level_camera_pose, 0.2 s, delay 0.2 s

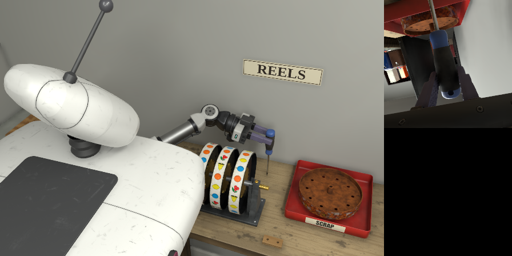R 222 827 1012, 90 21 -37, 38 0 92, 32. Base. Camera 1009, -3 60 80, 100 6 0
R556707503590521463538500592032 B500500500

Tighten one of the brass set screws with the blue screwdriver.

R553708504575559469538500592026
